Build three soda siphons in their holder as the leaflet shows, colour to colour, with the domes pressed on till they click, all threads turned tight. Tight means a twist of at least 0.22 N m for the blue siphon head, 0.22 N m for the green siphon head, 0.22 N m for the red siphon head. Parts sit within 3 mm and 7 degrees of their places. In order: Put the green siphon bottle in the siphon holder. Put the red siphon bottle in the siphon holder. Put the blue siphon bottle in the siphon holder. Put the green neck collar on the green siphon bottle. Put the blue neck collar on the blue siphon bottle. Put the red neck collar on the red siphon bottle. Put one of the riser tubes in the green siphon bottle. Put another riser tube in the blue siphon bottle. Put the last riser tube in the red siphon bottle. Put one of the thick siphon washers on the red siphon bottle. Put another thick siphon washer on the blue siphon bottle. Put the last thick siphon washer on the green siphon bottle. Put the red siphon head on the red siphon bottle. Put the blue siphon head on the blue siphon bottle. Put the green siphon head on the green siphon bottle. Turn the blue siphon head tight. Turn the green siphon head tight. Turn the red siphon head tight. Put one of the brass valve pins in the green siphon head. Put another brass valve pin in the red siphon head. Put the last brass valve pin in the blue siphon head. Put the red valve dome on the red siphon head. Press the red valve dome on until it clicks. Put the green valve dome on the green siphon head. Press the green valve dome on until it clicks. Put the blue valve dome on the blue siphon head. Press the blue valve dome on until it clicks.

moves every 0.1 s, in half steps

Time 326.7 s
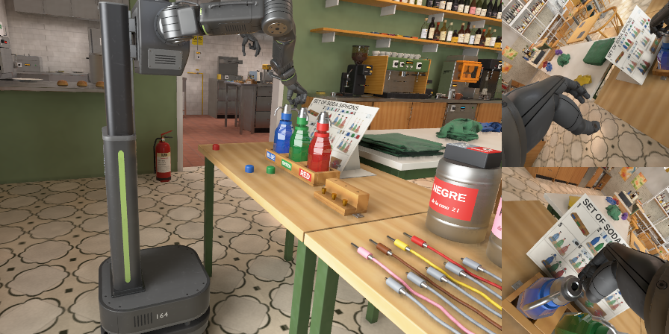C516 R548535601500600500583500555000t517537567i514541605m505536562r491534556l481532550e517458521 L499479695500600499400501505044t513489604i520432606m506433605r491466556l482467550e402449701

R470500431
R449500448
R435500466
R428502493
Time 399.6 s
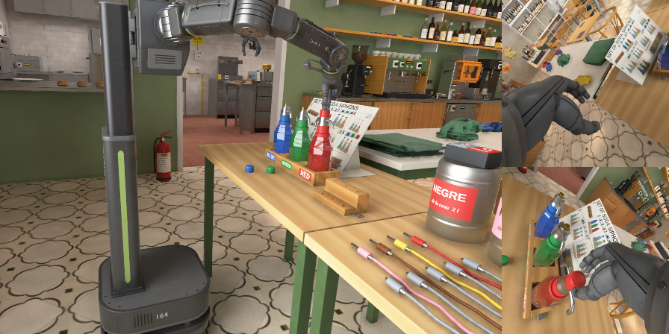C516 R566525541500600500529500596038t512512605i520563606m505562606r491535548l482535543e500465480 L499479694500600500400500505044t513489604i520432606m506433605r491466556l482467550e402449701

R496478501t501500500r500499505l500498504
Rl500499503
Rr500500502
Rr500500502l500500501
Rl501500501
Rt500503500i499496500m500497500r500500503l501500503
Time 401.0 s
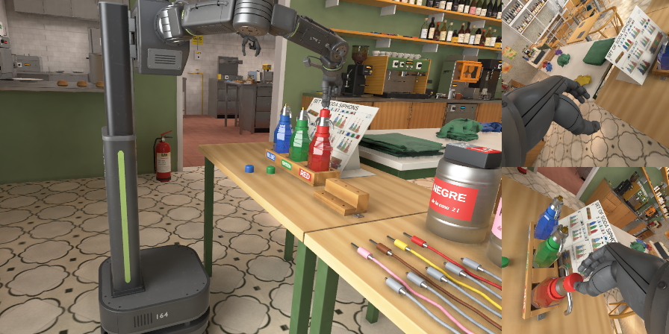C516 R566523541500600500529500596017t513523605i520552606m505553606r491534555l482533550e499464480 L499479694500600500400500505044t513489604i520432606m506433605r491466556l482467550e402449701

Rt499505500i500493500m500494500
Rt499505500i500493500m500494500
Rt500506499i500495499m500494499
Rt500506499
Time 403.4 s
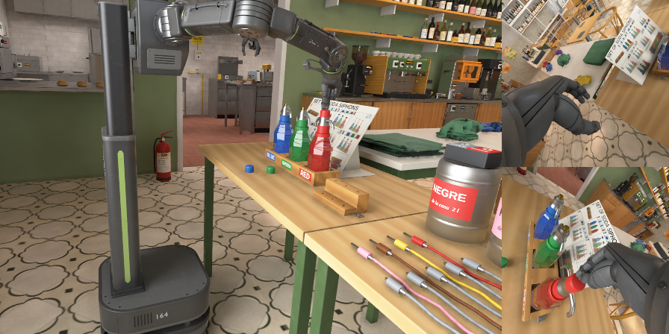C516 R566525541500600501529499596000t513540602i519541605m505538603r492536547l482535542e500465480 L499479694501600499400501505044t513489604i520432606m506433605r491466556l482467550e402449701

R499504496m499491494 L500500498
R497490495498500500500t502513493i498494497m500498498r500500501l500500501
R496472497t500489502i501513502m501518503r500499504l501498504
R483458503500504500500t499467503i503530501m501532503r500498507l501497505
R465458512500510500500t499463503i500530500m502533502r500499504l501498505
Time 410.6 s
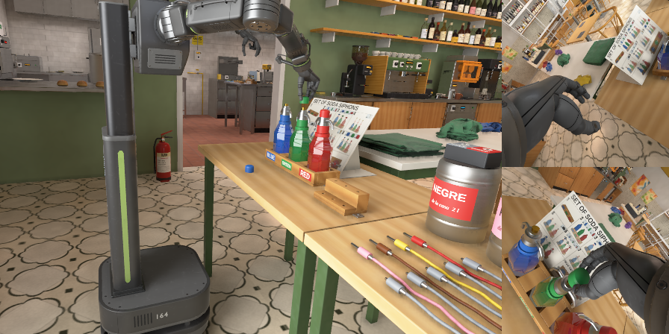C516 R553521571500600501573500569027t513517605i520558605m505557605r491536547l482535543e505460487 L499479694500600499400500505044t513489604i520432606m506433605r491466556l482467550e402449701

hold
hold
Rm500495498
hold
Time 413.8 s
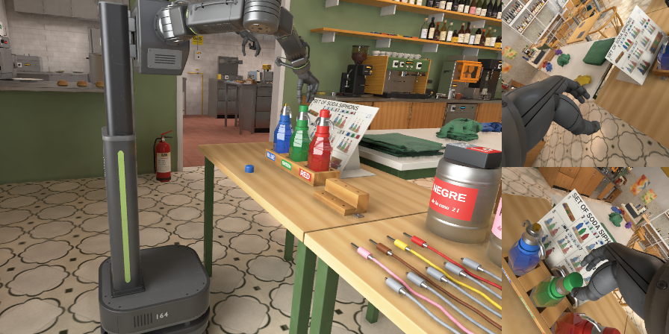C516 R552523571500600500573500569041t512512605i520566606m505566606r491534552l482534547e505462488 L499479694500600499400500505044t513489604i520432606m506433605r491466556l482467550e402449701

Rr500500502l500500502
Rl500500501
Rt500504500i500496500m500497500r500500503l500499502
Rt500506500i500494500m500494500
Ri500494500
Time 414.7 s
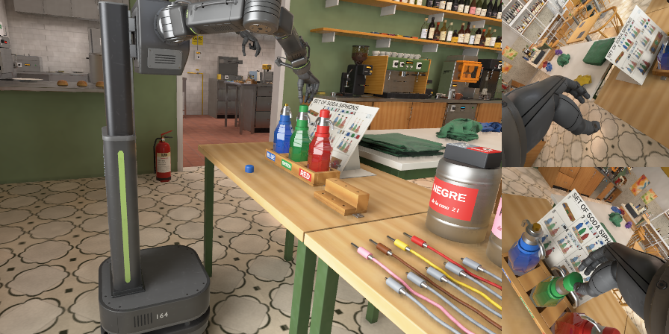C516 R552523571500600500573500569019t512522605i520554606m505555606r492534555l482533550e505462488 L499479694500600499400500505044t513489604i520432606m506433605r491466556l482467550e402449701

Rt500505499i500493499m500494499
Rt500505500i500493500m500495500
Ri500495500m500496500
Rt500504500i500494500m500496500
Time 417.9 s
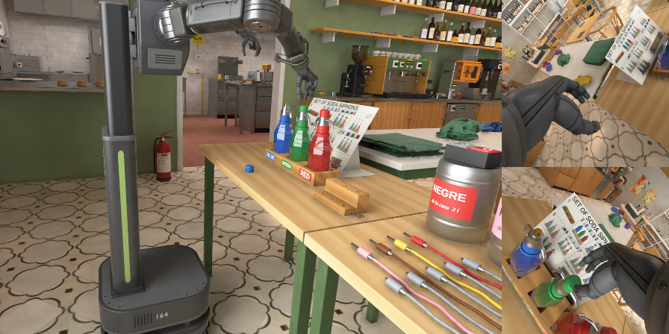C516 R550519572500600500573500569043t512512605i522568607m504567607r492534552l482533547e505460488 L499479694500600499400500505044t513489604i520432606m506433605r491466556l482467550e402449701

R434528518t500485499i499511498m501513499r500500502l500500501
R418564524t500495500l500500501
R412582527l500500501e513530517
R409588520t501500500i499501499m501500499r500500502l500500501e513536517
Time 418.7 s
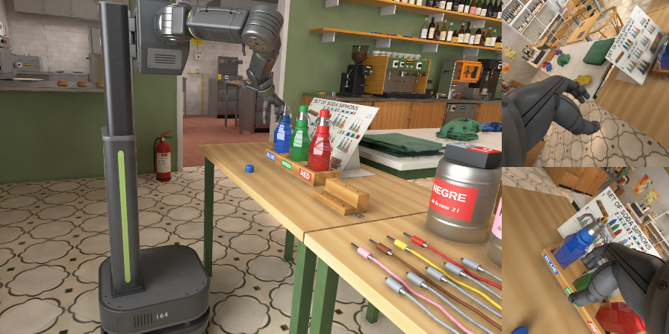C516 R521547575500600500573500569060t513503604i520575605m506575605r492534555l482533549e506472489 L499479695500600499400500505044t513489604i520432606m506433605r491466556l482467550e402449702

R426590448
R432588437
R436586429
R441586432e467532468
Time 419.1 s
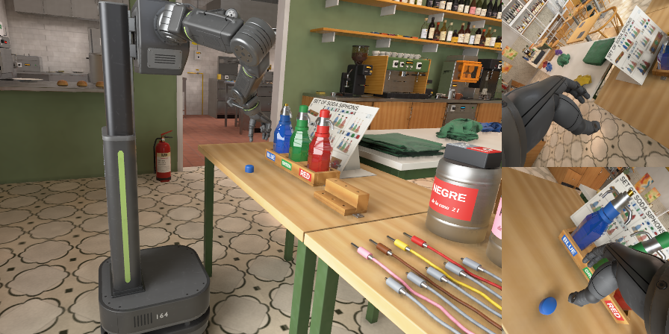C516 R509563564500600500573500569060t513503604i520575605m506575605r492534555l482533549e500481483 L499479694500600499400500505044t513489604i520432606m506433605r491466556l482467550e402449702

R448584440498498502500
R463576457
R478562474
R492540490500500500500
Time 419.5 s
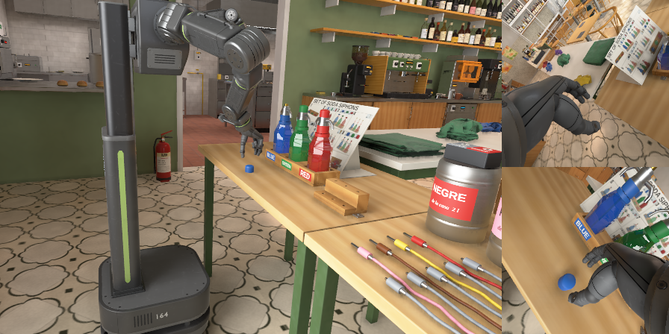C516 R503576557499600499572501569060t513503604i520575605m506575605r492534555l482533549e497487481 L499479694500600499400500505044t513489604i520432606m506433605r491466556l482467550e402449702

R496520497
hold
hold
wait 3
R500508500t500505500i500496500m500497500l501499501
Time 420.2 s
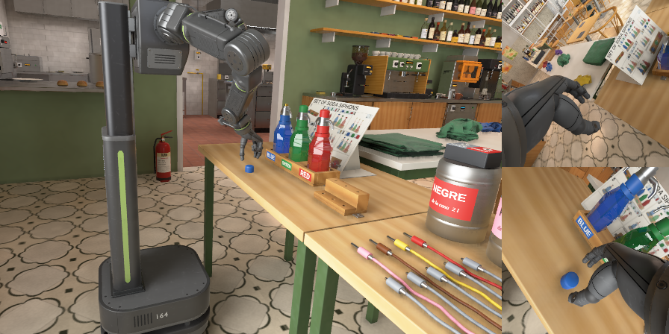C516 R503577557500600499572501569060t513503604i520575605m506575605r492534555l482533549e497488481 L499479694500600499400500505044t513489604i520432606m506433605r491466556l482467550e402449702

R500520502502500498500t500506500i500494500m500495500
R502534502t500506500i500494500m500495500
R500542502t500505500i500494500m500495500
R500540502t500505500i500495500m500495500
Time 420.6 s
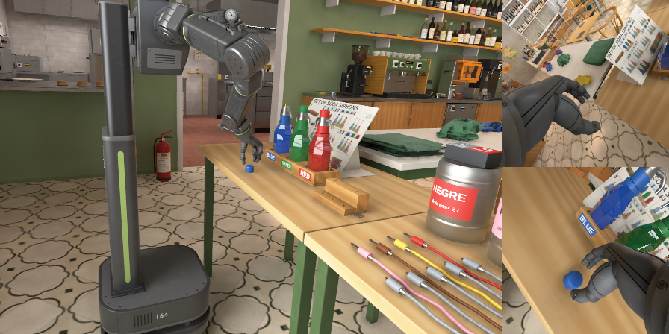C516 R504583558500600500572500569047t513509604i520569605m505570605r492534556l482533550e497491483 L499479694500600499400500505044t513489604i520432606m506433605r491466556l482467550e402449702

R500532500t500505500i500495500m500495500
R500518500500502500500t500504500i500495500m500495500
R498508500t500504500i500495500m500495500
Rt500504500i500496500m500495500
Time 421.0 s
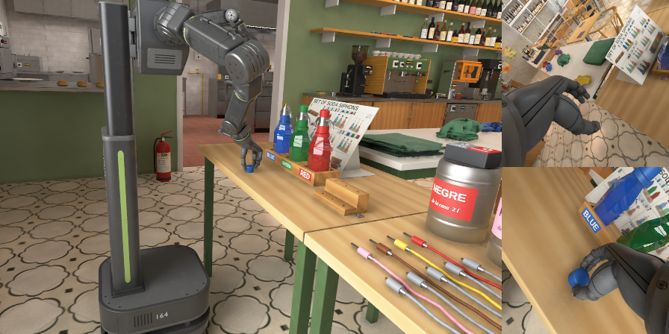C516 R504587558500600500573500569035t513515604i520562605m505564605r492534556l482533550e497494485 L499479694500600499400500505044t513489604i520432606m506433605r491466556l482467550e402449702

Ri500496500m500495500
Rt500504500i500496500m500495500
Rt500499500i500496500m500495500
Rt500502500i500499500m500499500
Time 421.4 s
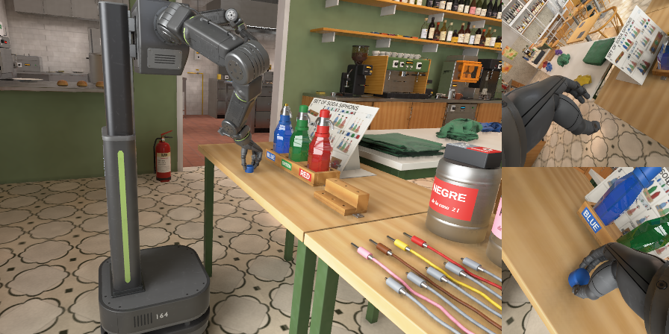C516 R504587558500600500573500569030t513516604i520558605m505559605r492534556l482533550e497494485 L499479694500600499400500505044t513489604i520432606m506433605r491466556l482467550e402449702

Rt500508499i499498500m500498499r500500499l500500499
Rt501515497i499496499m500496498r500500497l500500498
R498496498t501516497i499494499m500494498e506494503
R498480498t501516497i499492498m499492498l501500498
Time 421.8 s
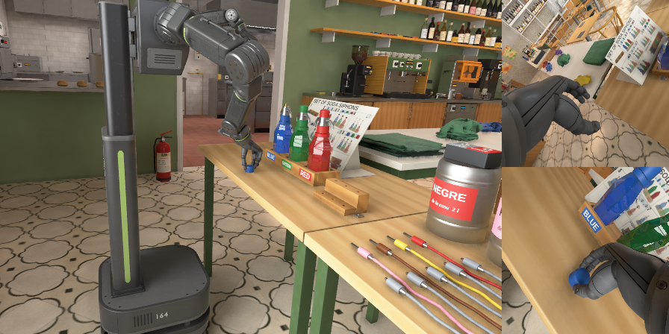C516 R504587558500600500573500569028t513518604i520559605m506559605r492534553l482533548e497494485 L499479694500600499400500505044t513489604i520432606m506433605r491466556l482467550e402449702

R500458500t501515497i499491498r500500498l501500498
R503428505r500500498
R506402509t501510498i500494499m500494498r500500498l500500498
R513386519t501511498r500500498l500500498e502440478
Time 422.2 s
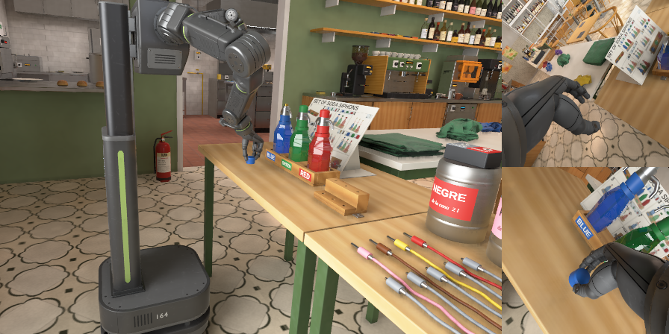C516 R505576559500600500573500568027t513518605i520558605m505558605r492534551l483533546e497488482 L499479694500600499400500505044t513489604i520432606m506433605r491466556l482467550e402449702

R521380528t501513497i499493498m500493498r500500498e508440489
R533384543t501515497r500500498l500501498
R541390552t501515496i499492498m500492497r500501498
R549398564
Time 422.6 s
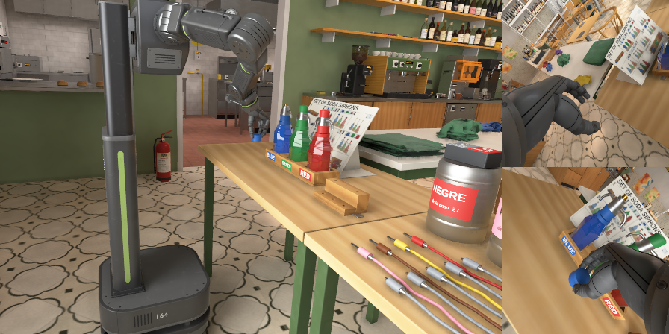C516 R510555565500600500573500569027t513518605i520558605m505558605r492534549l482533544e500478481 L499479694500600499400500505044t513489604i520432606m506433605r491466556l482467550e402449702

R556404571l500501499
R559410576i499493498r499501499e546456559
R561414578t500511498i499495499m500495499e545452563
R561416580l500501499e540450568 Le500500500
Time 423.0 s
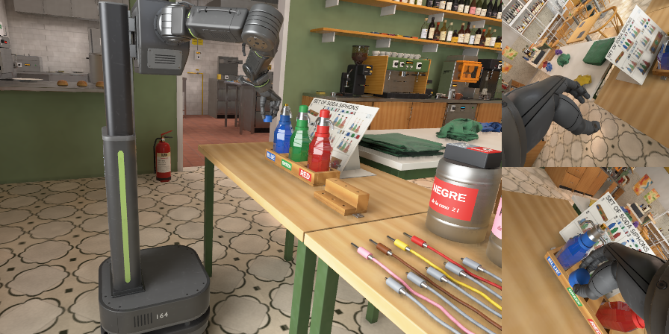C516 R521539579500600500573500569027t513518604i520558605m505558605r491535548l482534543e507470491 L499479694500600500400500505044t513489604i520432606m506433605r491466556l482467550e402449702

R563416579r500501499e536452570
R563416579t501511498e532452571
R561418576e526454568
R554434571502500498500
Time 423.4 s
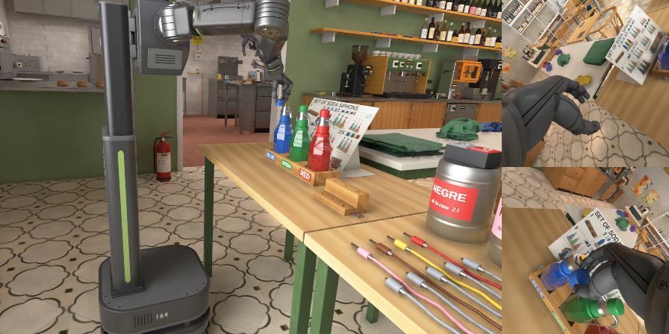C516 R532524593500600499573501569028t512518604i520558605m505558606r491536547l482535542e513462503 L499479694500600500400501505044t513489604i520432606m506433605r491466556l482467550e402449702

R546456559
R530488538
R515512517t501513497i499494498m500493497
R504518503t501512498i500495499m500494498
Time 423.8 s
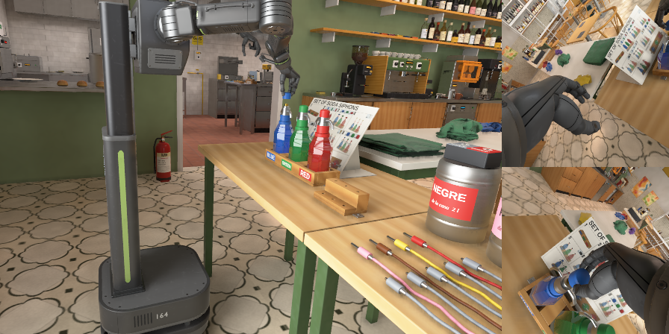C516 R539520602500600500573500569028t512518604i520558605m505558605r491536547l482535542e515460511 L499479695500600499400500505044t513489604i520432606m506433605r491466556l482467550e402449702

Rt501511498
R498502498
Ri499495499m500495498
hold
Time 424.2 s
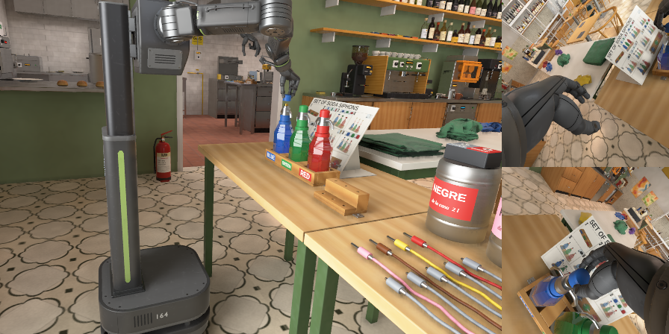C516 R539522602500600500573500569028t512518604i520558605m505558605r491536547l482535542e516461511 L499479694500600499400501505044t513489604i520432606m506433605r491466556l482467550e402449702

hold
hold
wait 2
R499498496
hold
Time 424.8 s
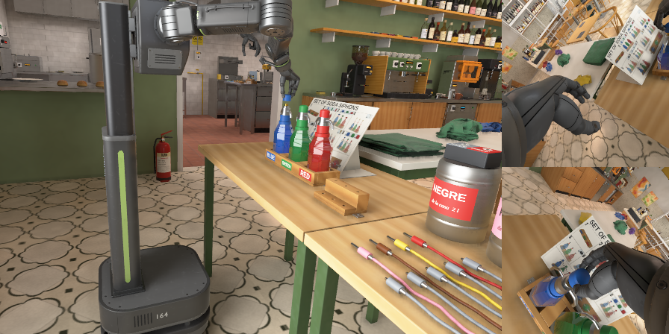C516 R539522602500600500573500569028t512518604i520558605m506558605r491536547l482535542e516461511 L499479694500600499400500505044t513489604i520432606m506433605r491466556l482467550e402449702

hold
hold
hold
R498502500499500504500
R500504502
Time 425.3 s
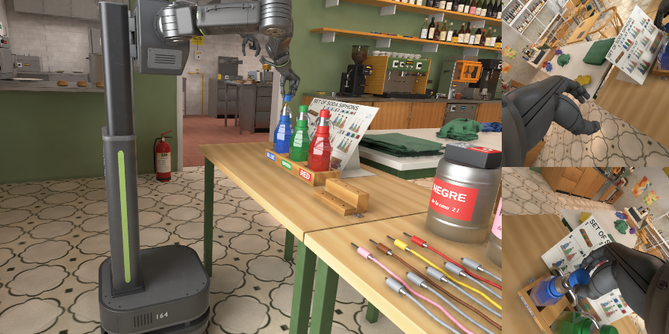C516 R539522601499600500573501569028t512518604i520558605m506558605r491536547l482535542e516461511 L499479694500600499400501505044t513489604i520432606m506433605r491466556l482467550e402449702

R499508504499500504500
R498510502
R498512500
R498512498
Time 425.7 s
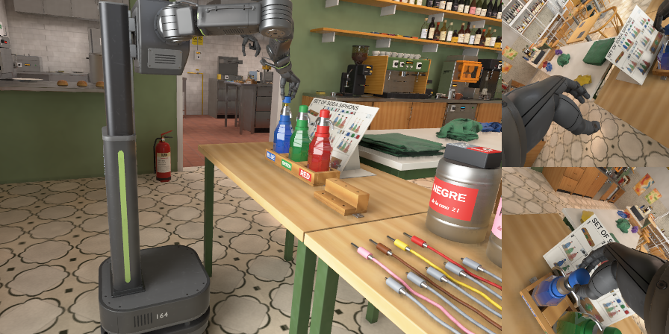C516 R539524602498600500573502569028t512518604i520558605m506558605r491536547l482535542e516462512 L499479695500600499400500505044t513489604i520432606m506433605r491466556l482467550e402449702

R499510496
R499510496t502511498
R498510498
R498512498
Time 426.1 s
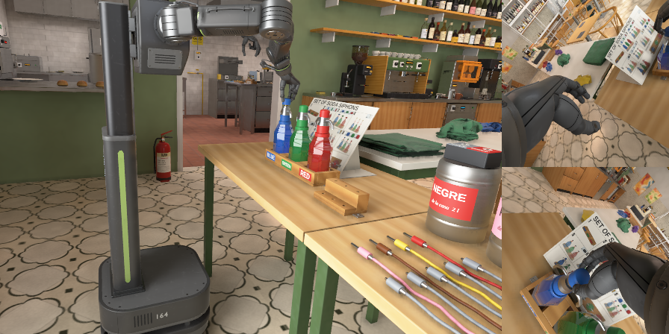C516 R539526602498600500573502569028t513518604i520558605m506558605r491536547l482535542e516463512 L499479694500600499400501505044t513489604i520432606m506433605r491466556l482467550e402449702

R498512498
R498512498
R498512498
R498510498
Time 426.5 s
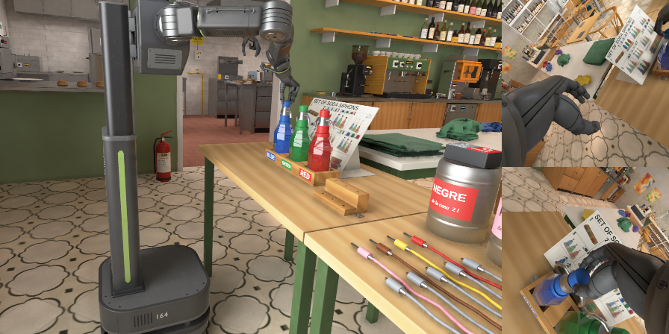C516 R539528602498600500573502569028t513518604i520558605m506558605r491536547l482535542e516464512 L499479695500600499400500505044t513489604i520432606m506433605r491466556l482467550e402449702

R498506498
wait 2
Rt500509498i500496499m500496499
R498498498t500503500i500499500m500499500
Rt500499500i500501500m500501500
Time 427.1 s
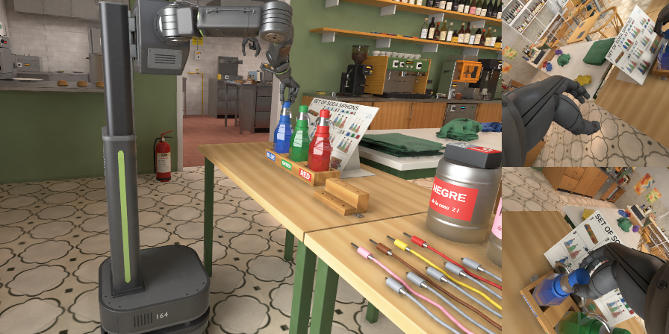C516 R539529602498600500573502569029t513517605i520558605m506559605r491536547l482535542e516464512 L499479695500600499400501505044t513489604i520432606m506433605r491466556l482467550e402449702

R498496498t500499500i500501500m500501500
R498488498t500498500i500502500m500502500e500486502
R498478500500500498500t500498500i500503500m500502500
R498470500501500496500t500496500i500506500m500505500r500499501l500499501
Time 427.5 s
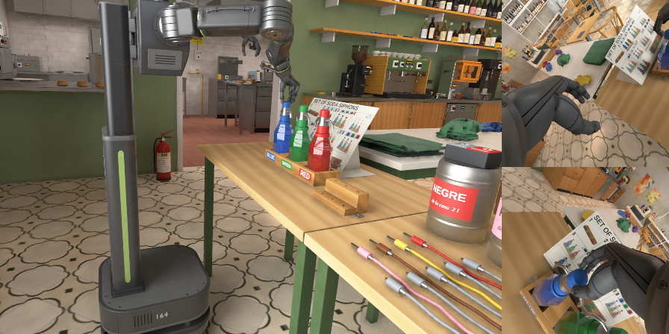C516 R539526602498600500573501569034t513515605i520561605m506561605r491536547l482535542e516463513 L499479694500600499400500505044t513489604i520432606m506433605r491466556l482467550e402449702

R498470500t500498500l501498502 L498498498
R498478498r500499505l500499503
Rm500502500r500499504l500499503
R498496498l500499505
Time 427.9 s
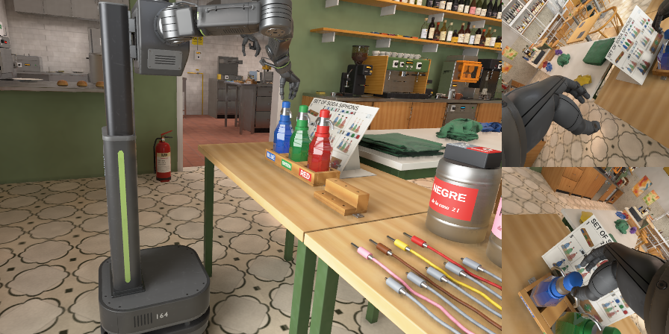C516 R539523602499600500573500569040t513513605i520565605m506565605r492534551l482533546e516461512 L499479695500600499400500505044t513489604i520432606m506433605r491466556l482467550e402449702

Rr500498503
Rr500499503l501500503
Rt500503500i500497500m500497500r500500503
Rt500505500i500495500m500495500r500501502
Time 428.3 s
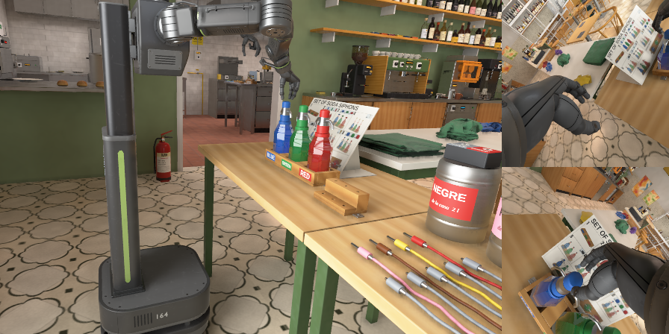C516 R539523602499600500573500569037t513514605i520564605m506564605r492533554l482533549e516461512 L499479695500600499400500505044t513489604i520432606m506433605r491466556l482467550e402449702

Rt500505500i500495500l500500501
Rt499505500i500494500m500495500
Rt499505500i500494500m500495500
Rt500505500i500494500m500495500
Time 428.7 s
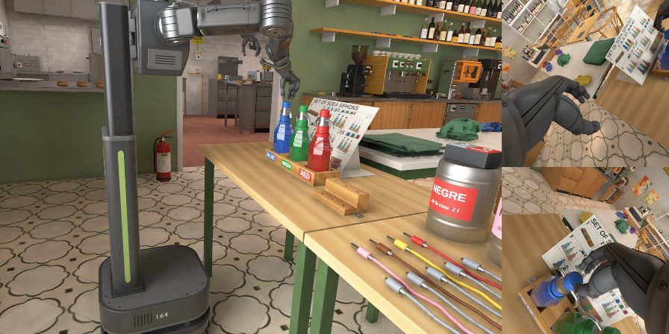C516 R539523602499600500573500569024t512520605i520557606m506558605r492534555l482533550e516461512 L499479695500600499400500505044t513489604i520432606m506433605r491466556l482467550e402449702

Rt500505500i500494500m500495500
Rt500505500i500494500m500495500
Rt500505500i500494500m500495500
Rt500505500i500494500m500495500
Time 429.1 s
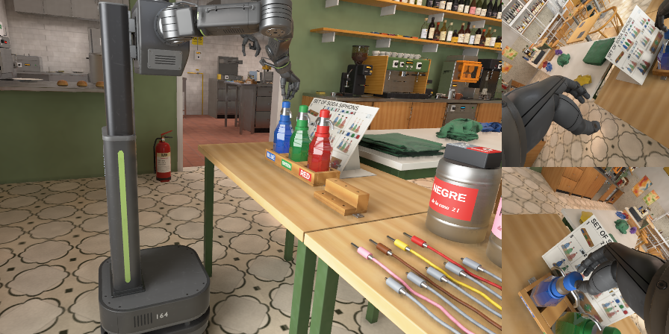C516 R539523602499600500573500569012t513526605i520549606m506552605r492534555l482533550e516461512 L499479695500600499400500505044t513489604i520432606m506433605r491466556l482467550e402449702

Rt500505500i500494500m500495500
Rt500505500i499494500m500495500
Rt500506500i499495500m500495500
Rt500506500m500495500
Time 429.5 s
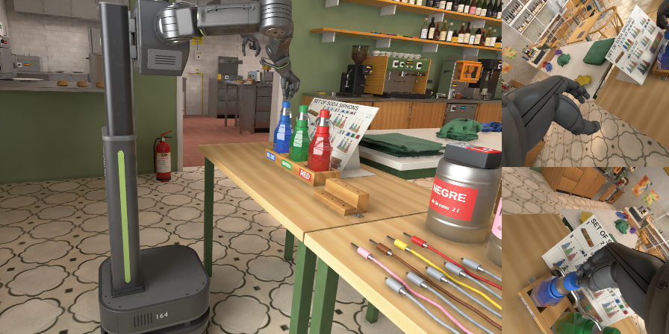C516 R539523602499600500573500569000t513532605i520543606m506546605r492534555l482533550e516461512 L499479695500600499400500505044t513489604i520432606m506433605r491466556l482467550e402449702

hold
R498502498t501509497i499495498m499496498l500500499
R498504498t501515494i499493497m499493496r500500498l500500498
R498508498t502515494l501500498
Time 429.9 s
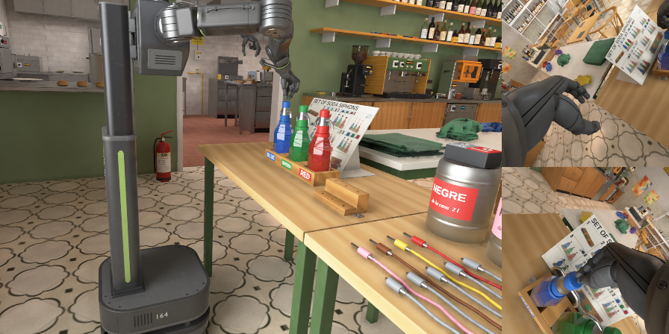C516 R539524602499600500573500569000t512536604i520539605m505542604r492534554l482533549e516461512 L499479695500600499400500505044t513489604i520432606m506433605r491466556l482467550e402449702

R498510498t502510496i499497498m500496498r500500497l501501498
R498512498t501503499i500501500m500499500l501500498
R498514498r500500498l500500498
R498516498t502509497i499498499m499497499r500501498l500500498
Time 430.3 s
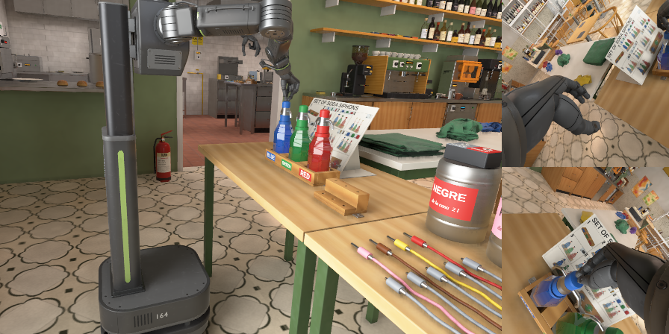C516 R539525602500600500573500569000t512536604i520540605m505543605r492534552l482533547e516462512 L498479694501600499400501505044t513489604i520432606m506433605r491466556l482467550e402449702

R498520498t503518492i497493497m499492496
R500526498t505528485i496488494m499487492r500501498
R500530498m499487492l500501498
R502534498r500500498
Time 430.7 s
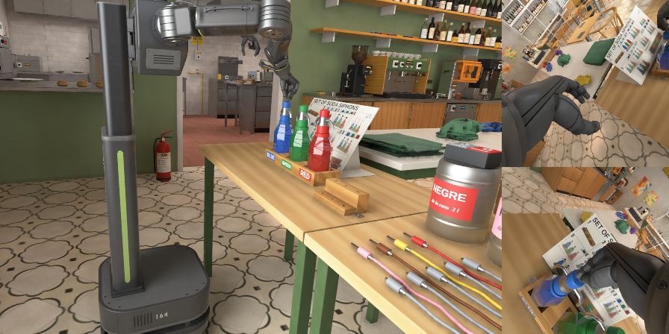C516 R538525602500600501573500569000t511539603i519538604m504542604r492535550l482534545e516463512 L498479694501600500400501505044t513489604i520432606m506433605r491466556l482467550e403449701

R504536499r500501498
R504502501l500501499
hold
R506502501500500500500r499501499
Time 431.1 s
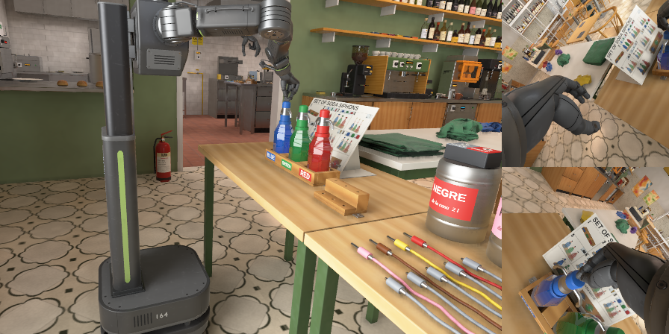C516 R539525602499600500573500569000t512540603i518538604m504541604r492536548l482535543e516463513 L499479695500600499400500505044t513489604i520432606m506433605r491466556l482467550e403450701

R500502498l500500499
hold
hold
hold
